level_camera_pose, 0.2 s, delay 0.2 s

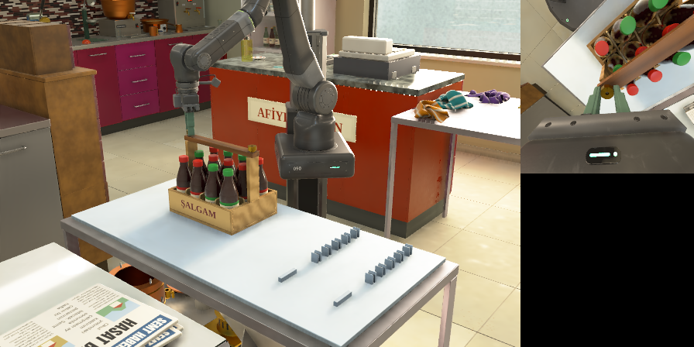R -224 471 1700, 0 100 0, 27 0 -96, 23. Base. Camera 724, -1 34 94, 100 2 0
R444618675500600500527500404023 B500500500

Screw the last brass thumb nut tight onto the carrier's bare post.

R444618675500600500459500409017
